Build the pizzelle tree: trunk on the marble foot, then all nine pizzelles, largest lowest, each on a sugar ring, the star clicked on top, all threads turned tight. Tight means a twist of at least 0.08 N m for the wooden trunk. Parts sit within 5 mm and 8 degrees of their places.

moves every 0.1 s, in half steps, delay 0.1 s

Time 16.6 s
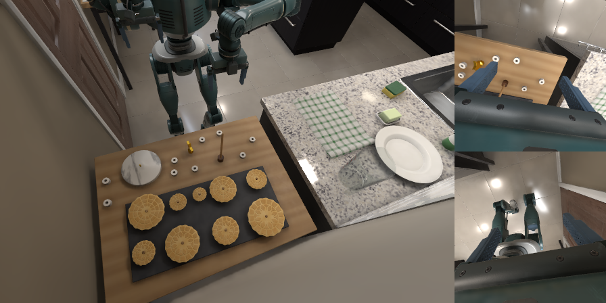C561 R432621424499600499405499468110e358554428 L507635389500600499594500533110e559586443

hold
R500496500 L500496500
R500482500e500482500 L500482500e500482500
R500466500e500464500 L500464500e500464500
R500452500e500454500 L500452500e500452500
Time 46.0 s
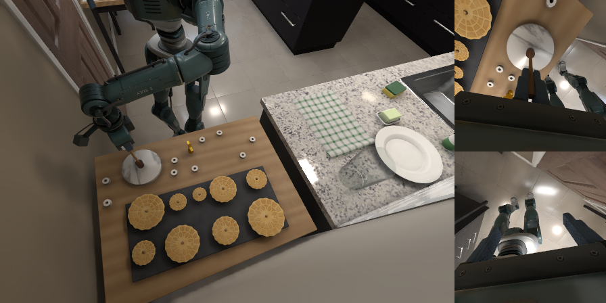C561 R378599446499600500412499548110e331532503 L429647328500600500442500582007e495582361

hold
L500504496500498500511
hold
L500504498
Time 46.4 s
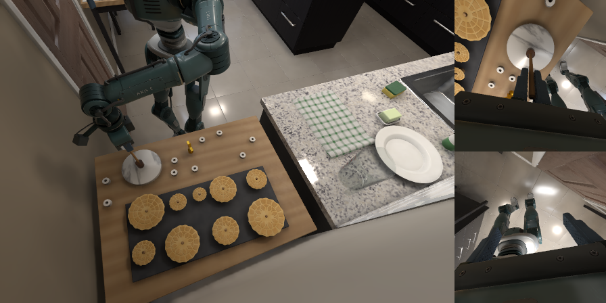C561 R378599446499600500412499548110e331532503 L429648328500600500443500582014e496582361

hold
L500500502500494500500
L500500500500458500500
L500500500502416500500
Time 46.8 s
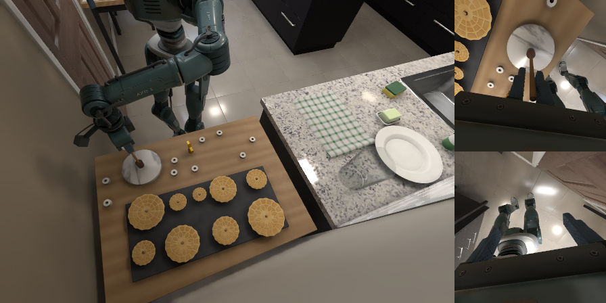C561 R378599446499600500412499548110e331532503 L429648328500600500439500579018e495582361

L500500500502394500500e498496500
L500500500502390500500
L500498500500392500500e498492500
L500500500500392500500
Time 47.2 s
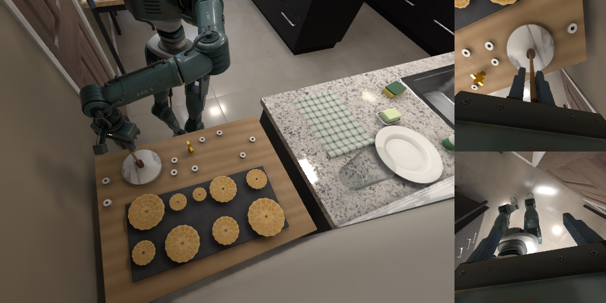C561 R378599446499600500412499548110e331532503 L429648328500600500401500517018e495582361

L500500500500392500500
L500500500502390500500e496492500
L500500498502390500500
L500498500502392500500
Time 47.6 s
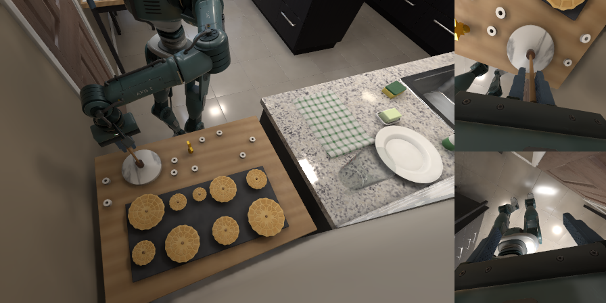C561 R378599446499600500412499548110e331532503 L429648328500600500418500443018e495581361

L500500500502392500500
L500500500502392500500e496492500
L500502500502392500500
L500500500500392500500
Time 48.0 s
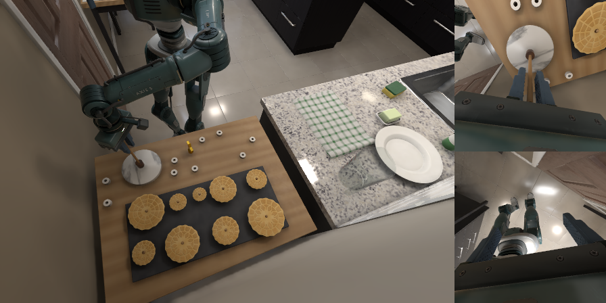C561 R378599446499600500412499548110e331532503 L429648328500600500482500402018e495580361

L500500500500392500500
L500498500502390500500e496494500
L500500500502392500500
L500500500502390500500e500488502
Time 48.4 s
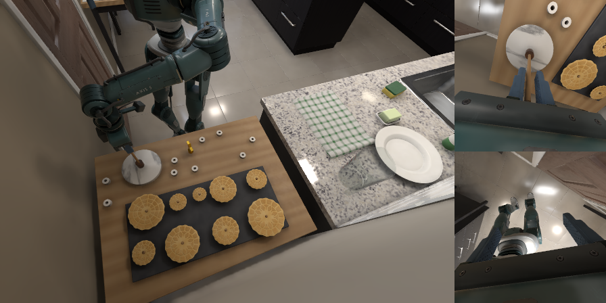C561 R378599446499600500412499548110e331532503 L429648328500600500557500418018e495579361

L500500500502392500500
L500498500502392500500
L500500500500392500500
L500500500500392500500e500490502
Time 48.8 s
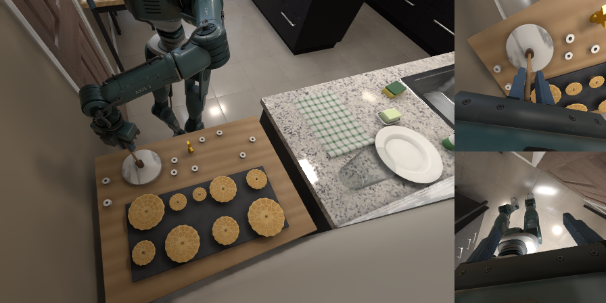C561 R378599446499600500412499548110e331532503 L429648328500600500598500482018e494578361

L500500500502390500500
L500500500502390502500
L500500498502392500500e500492502
L500500498500392500500
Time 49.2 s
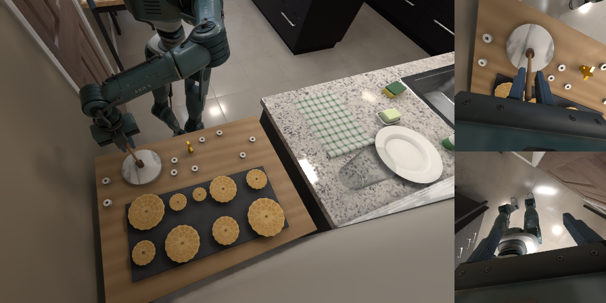C561 R378599446499600500412499548110e332532503 L429648328500600500582500557018e494577362

L498498500500390500500
L500500502502392500500e500490502
L500500500502392500500
L500500500502398500500
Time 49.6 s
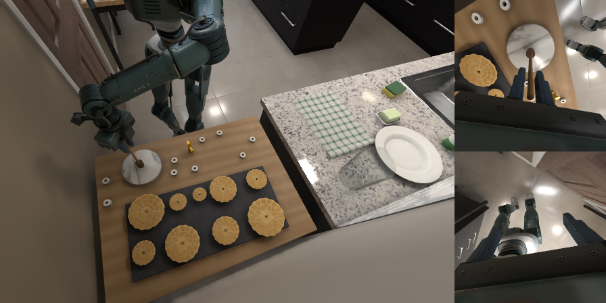C561 R378599446499600500412499548110e331532503 L429648328500600500519500598018e494575362

L500500500500434500500
L500500500500474500500
hold
L500500500500500500482
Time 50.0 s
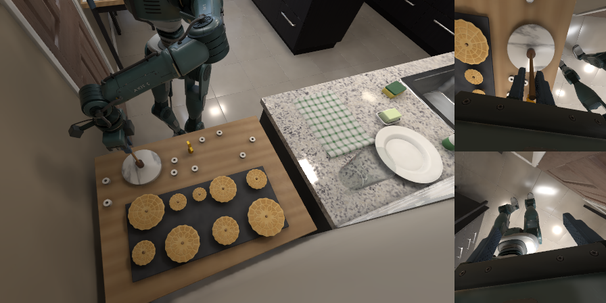C561 R378599446499600500412499548110e331532503 L429648328500600500480500598018e493574362

L500502500
hold
hold
hold
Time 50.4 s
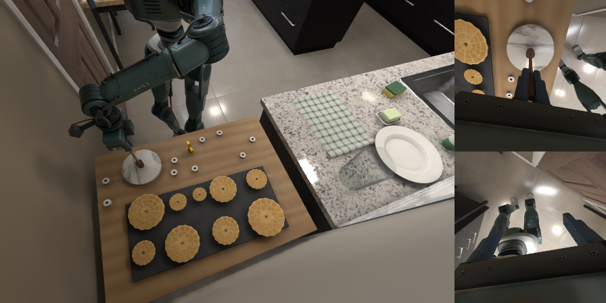C561 R378599446499600500412499548110e331532503 L429648328500600500480500598007e493574362

hold
L500502498498544500500e498498500
L500502498498586500500
L500502498498608500500
L502502498498608500500e502508498
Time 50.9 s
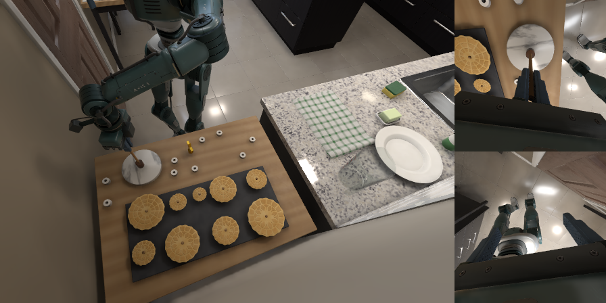C561 R378599446499600500412499548110e331532503 L429648328500600500509500600007e493574362

L502502500498610500500
L502502500498608500500
L502502500498608500500e504504500
L502502500498610500500
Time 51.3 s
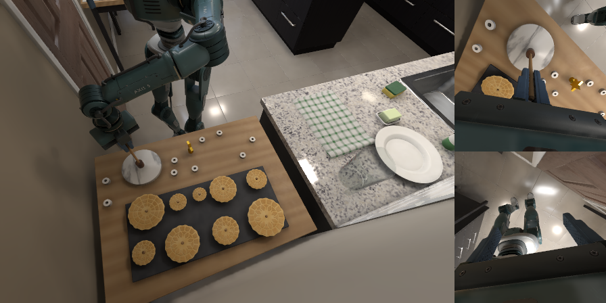C561 R378599446499600500412499548110e331532503 L429648328500600501577499564007e494576362

L502504502496610500500
L502504502496610500500e506504501
L502504502498608500500
L502504500498610500500
